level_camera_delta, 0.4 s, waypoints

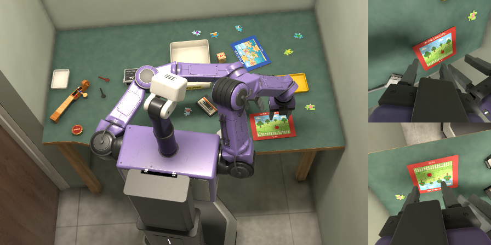R 255 1602 904, 0 100 0, -100 0 -6, 56. L 158 1601 950, 37 91 -18, 82 -41 -41, 56. Base. Camera 2469, -7 87 48, 100 8 0

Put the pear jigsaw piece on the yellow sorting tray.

R500500500 L500500500500500500500 B512500527
